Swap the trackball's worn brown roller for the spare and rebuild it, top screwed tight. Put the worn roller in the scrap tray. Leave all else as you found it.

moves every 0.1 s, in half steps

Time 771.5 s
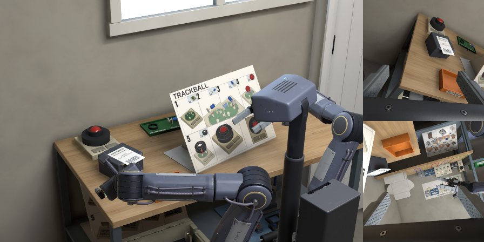C527 R550739702421536450546482413110e628717660 L449739624472545585579460547110e543715574

hold
R500496500 L500496500
R500490500e500492500 L500492500e500492500
R499484498e500482500 L500484497e500482500
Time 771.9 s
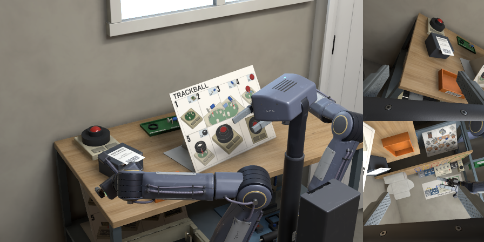C527 R550737702421536450546482413110e627717660 L449738624472545585579460547110e543715574

R500476497e500474500 L500476497e500474500
R502468499e500468500 L502468499e500468500
R502458499e500462500 L500460500e500462500
R499454498e500460500 L500454500e500460500
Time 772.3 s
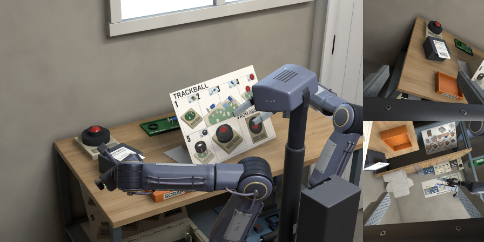C527 R550730702421536450546482413110e627710660 L449730624472545585579460547110e543708574

R499448498e500458500 L499448498e500458500
R502452499e500458500 L500452497e500458500
R502454499e500458500 L500454497e500458500
R499458498e500460500 L502458499e500460500
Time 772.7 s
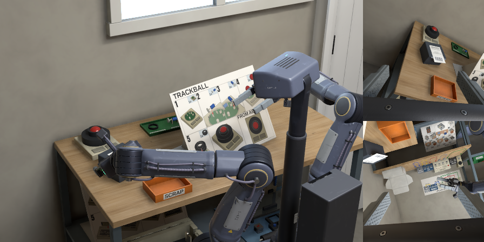C527 R550720702421536450546482413110e628701660 L449720624472545585578460547110e543699574

R499462498e500460500 L500462500e500460500
R500460500e500458500 L500460500e500458500
R502458499e500458500 L502458499e500458500
R500456497e500458500 L500456497e500458500
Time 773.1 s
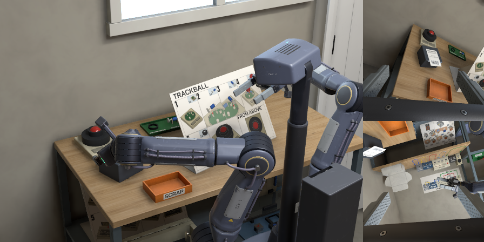C527 R550711702421536450546482413110e627692660 L449711624472545585579460547110e543690574

R500458497e500458500 L499458498e500458500
R500456500e500458500 L499458498e500458500
R500458500e500458500 L502458499e500458500
R500460497e500458500 L502460499e500458500
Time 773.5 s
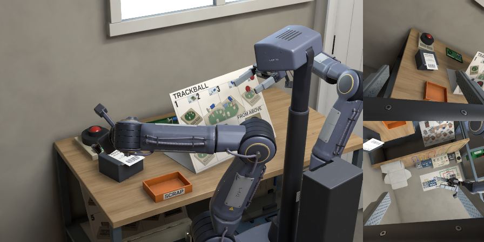C527 R550702702421536450546482413110e627683660 L449702624472545585579460547110e543681574

R500458497e500458500 L500458500e500458500
R500458500e500458500 L499458498e500458500
R500458500e500458500 L500458497e500458500
R500458497e500458500 L502460499e500458500
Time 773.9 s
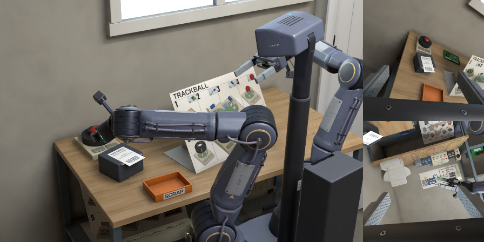C527 R550692702421536450546482413110e627674660 L449693624472545585579460547110e543671574

R500458497e500458500 L502458499e500458500
R500456500e500458500 L499456498e500458500
R500456500e500458500 L499454498e499458498
R500458497e500458500 L500458500e500458500
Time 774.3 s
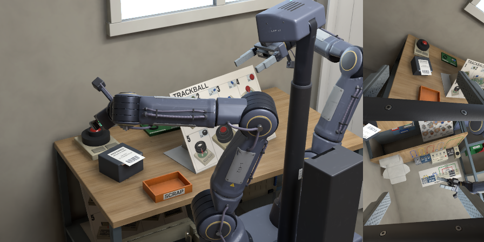C527 R550683703421536450546482413110e627665660 L449684624472545585578460547110e543662574

R500458497e500458500 L502458499e500458500
R502460499e500458500 L500460497e500460500
R500458500e500460500 L500460497e500460500
R499458498e500458500 L502458499e500458500
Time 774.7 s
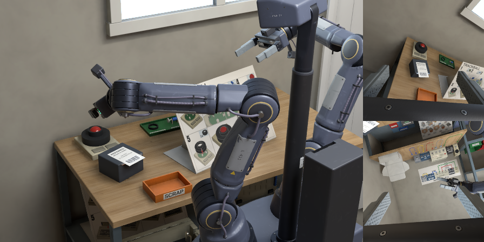C527 R550674703421536450546482413110e627656660 L449675624472545585579460547110e543654574

R499458498e500458500 L500458500e500458500
R500458497e500458500 L499458498e500458500
R502458499e500458500 L500460497e500458500
R502462499e500458500 L500462497e500458500
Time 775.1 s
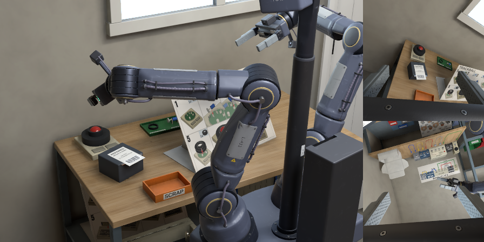C527 R550666702421536450546482413110e628647660 L449666624472545585579460547110e543644574

R500470497e500458500 L502470499e500460500
R499478498e500468500 L500478500e500470500
R499486498e500484500 L499486498e500484500
hold
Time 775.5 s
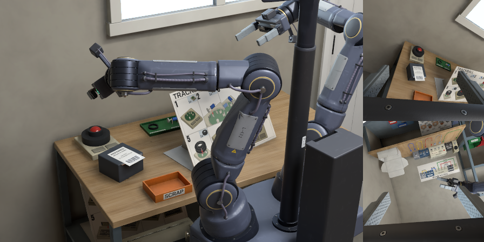C527 R549662702421536450546482413110e627640660 L449662624472545585579460547110e543638574

R502496499
hold
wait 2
B500500501
B500500505
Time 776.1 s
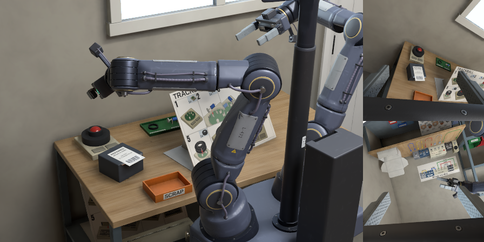C527 R550662702421536450546482413110e627640660 L449662624472545585578460547110e543638574

B500499514
B500499524
B500499533
B500498541
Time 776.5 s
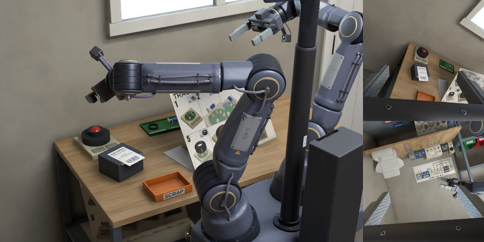C527 R543662701424536445552482416110e624640664 L448662616467545583575460552110e545638573

B501497549
B501497557
B501497564
B500497569
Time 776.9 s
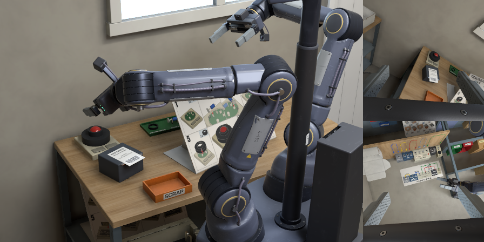C527 R529662697434536434565482426110e614640673 L448662598454545576566460564110e551638571

B500497575
B501497577
B501496580
B501496582
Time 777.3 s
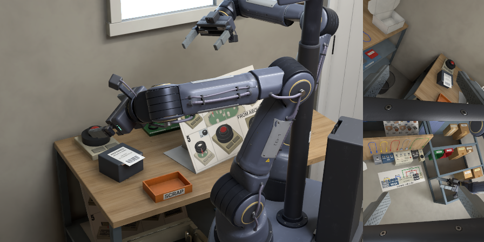C527 R509662686451536420580482443110e598640683 L454662571437545563549460577110e560638569

B501496582
B501496582
B501497579
B501497577
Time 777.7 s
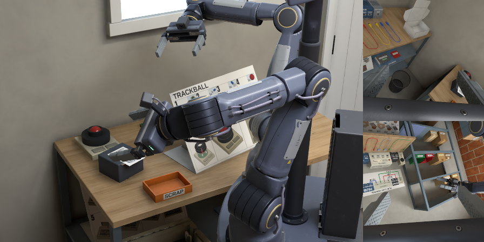C527 R491662671472536411592482464110e578640689 L466662546424545546529460587110e570638569

B500497572
B500497569
B501497562
B501497554
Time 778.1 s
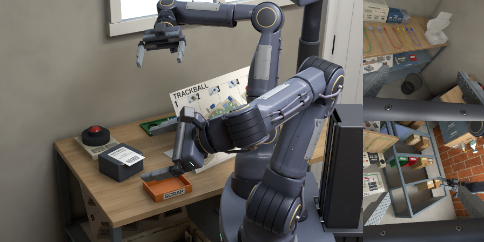C527 R480662654491536407597482484110e561640690 L481662527416545530510460591110e578638571

B500498547
B500498540
B500499531
B500499520
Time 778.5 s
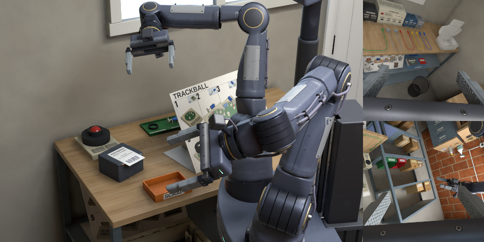C527 R475662644503536407598482496110e551640690 L491662517413545519499460592110e582638573

B500499512
B500499507
B501496515
B501491531
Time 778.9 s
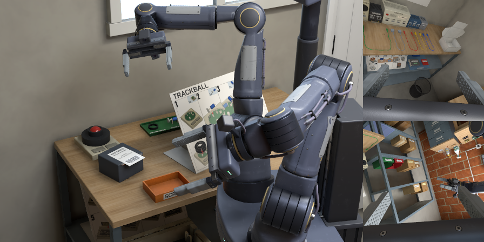C527 R474662641506536407598482499110e548640690 L495662515412545516496460592110e583638574

B502486548
B502483559
B503482564
B503481566
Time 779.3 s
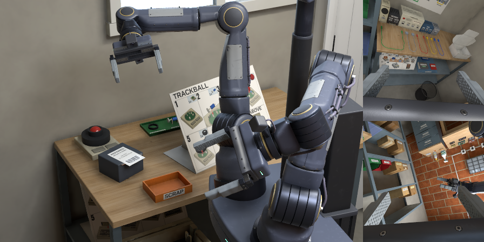C527 R468662632521536409597482515110e534640691 L509662511411545501481460590110e587638584

B503482563
B502485552
B501490538
B500494521
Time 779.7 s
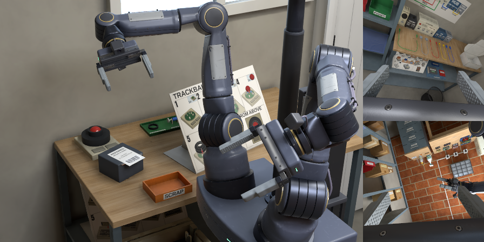C527 R463662622535536413593482531110e519640691 L523662509412545487467460586110e589638593

hold
hold
hold
hold
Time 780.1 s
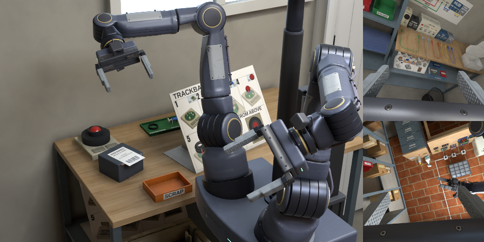C527 R464662621536536414593482532110e518640691 L525662509412545486466460585110e589638594

hold
E499500
E487504
E465510
E436519
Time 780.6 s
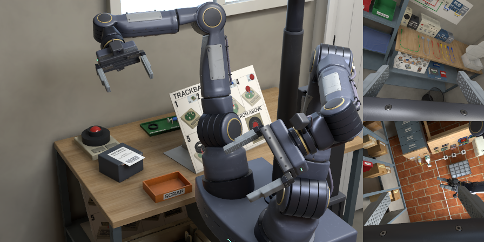C527 R464662621536536414593482532110e518640691 L525662509412545486466460585110e589638594

E407528
E379536
E357542
E343547
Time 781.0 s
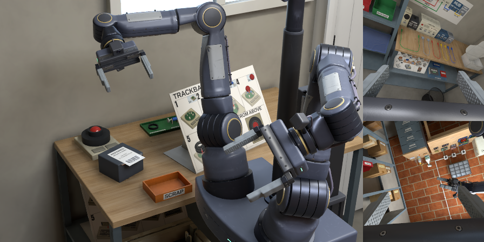C527 R464662621536536414593482532110e518640691 L525662509412545486466460585110e589638594

E334549
E333550
E341547
E355543
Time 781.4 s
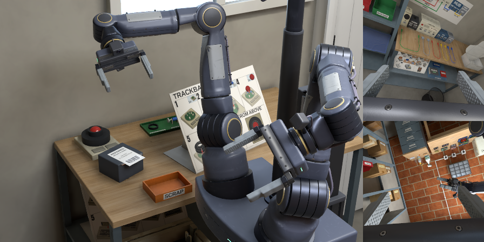C527 R464662621536536414593482532110e518640691 L525662509412545486466460585110e589638594

E377536
E404528
E435519
hold
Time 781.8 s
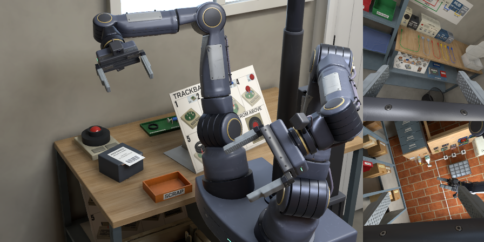C527 R464662621536536414593482532110e518640691 L525662509412545486466460585110e589638594

hold
hold
hold
hold
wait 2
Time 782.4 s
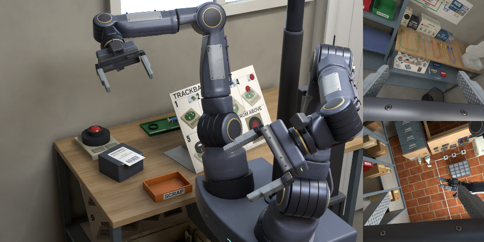C527 R464662621536536414593482532110e518640691 L525662509412545486466460585110e589638594

R497508512506502502462
R492516526515504503500
R488526540523506506500
R484534552530508509500
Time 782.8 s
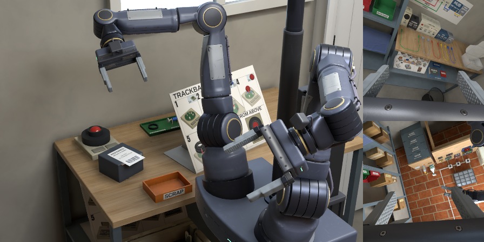C527 R461666627532547418595481526082e519640691 L525662509412545486466460585110e589638594

R480540559533510508500
R479540560535510509500
R479540560535512509500
R479540563535512509500
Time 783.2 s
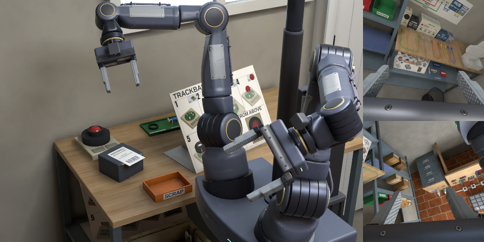C527 R456675640522568430598482513072e520640692 L525662509412545486466460585110e589638594

R478542565534514511500
R477542566534514511500
R478542568532514510500
R476542568532516510500
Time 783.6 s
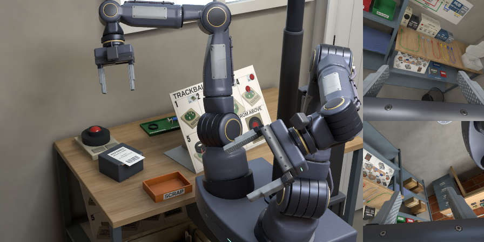C527 R451684655510584447599488499072e523641694 L525662509412545486466460585110e589638594

R475544573531516511500
R474546574531516511500
R473548576531518511500
R472550580530520513500
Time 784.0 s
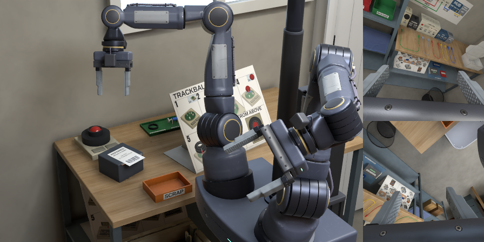C527 R445695671497594467599498485072e525641694 L525662509412545486466460585110e589638594

R472550585530520513500
R469554588528520512500
R468558590525522512500
R468562594524522511500
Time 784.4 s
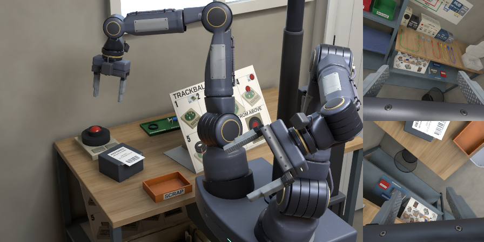C527 R438707691485598488595511470072e525640693 L525662509412545486466460585110e589638594

R471562594522522510500
R470562591519522508500
R471564589513520506500
R470566591509520504500
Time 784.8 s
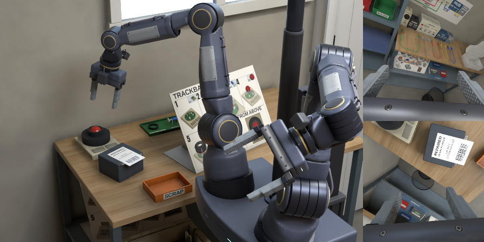C527 R432721711479598502589520458072e517639687 L525662509412545486466460585110e589638594

R471568589506522502500
R473568586504520498500
R473570586499520494500
R474570584496518492500
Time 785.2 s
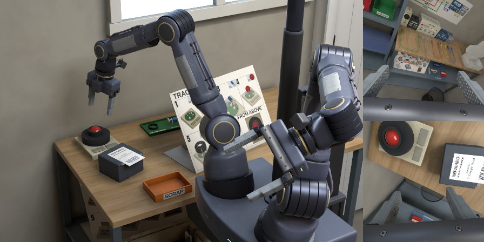C527 R426736729483598506582517445072e494643681 L525662509412545486466460585110e589638594

R475570580494518491500
R477572581494518491500
R477574581492518490500
R478572579493518488500
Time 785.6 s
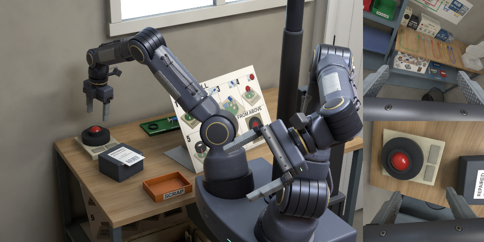C527 R420752747492600503575508434072e472660688 L524662509412545486466460585110e589638594

R477568576495518489500
R479564570497518491500
R485550555497514493500
R491530535498508496500
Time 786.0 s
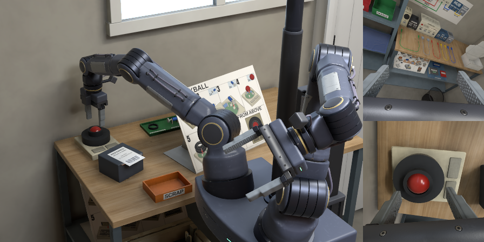C527 R416765761500600500567500426072e462682700 L524662509412545486466460585110e589638594

R498512518
R499502504
hold
hold
R501498498500500500500
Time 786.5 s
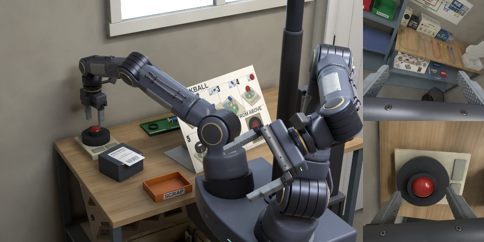C527 R416766762500600500567500426072e461686702 L524662509412545486466460585110e589638594

hold
R503504499500498500500
R500516500500492500500
R500528500500490500500
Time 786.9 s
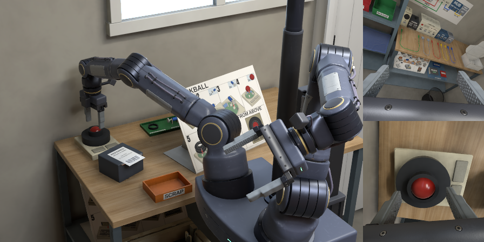C527 R415768762500600500569500428072e461687702 L524662509412545486466460585110e589638594

R500538500500492500500
R503536499
R503532499502498501500
R504522498
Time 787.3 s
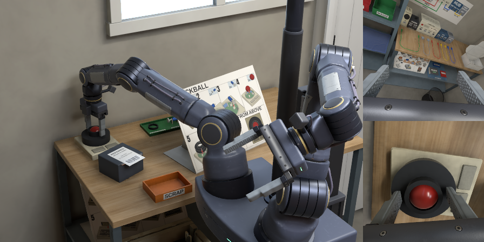C527 R415776762500600500572500430072e460691703 L524662509412545486466460585110e589638594

R501508498
hold
hold
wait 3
R504494498
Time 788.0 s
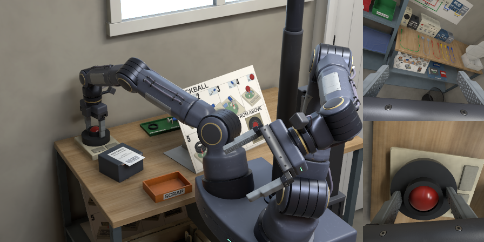C527 R415777762500600500572500430072e460691703 L524662509412545486466460585110e589638594

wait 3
R503498499500500500460
R503498499500500500460
R503498499500500500460
hold
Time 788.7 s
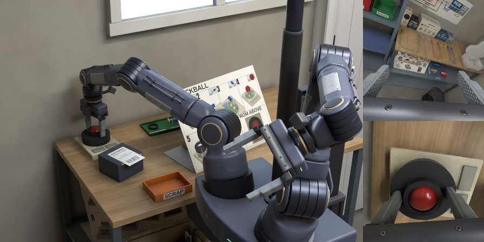C527 R415777762500600500572500430068e460691703 L524662509412545486466460585110e589638594

hold
R501498498500500500460
R502498497500500500490
R502498497500500500490
R501500498500500500490
R501504498
R501508498500492500500
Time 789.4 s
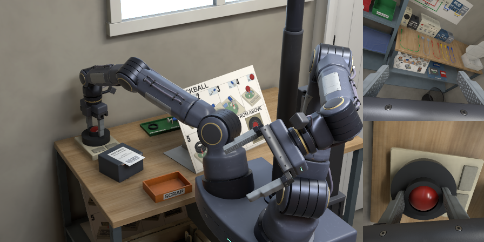C527 R415777762500600500572500430058e460691703 L525662509412545486466460585110e589638594

R501510498500476500500
R502510497500456500500
R502510497500436500500
R502510497500418500500
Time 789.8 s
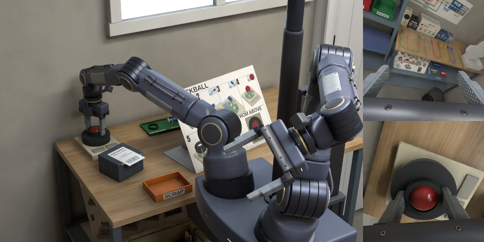C527 R415776762500600500588500452058e460691704 L525662509412545486466460585110e589638594

R502510497500400500500e503502507
R502510497500390500500e504500508
R504508498500390500500e503500509
R504508498500390500500e507498512
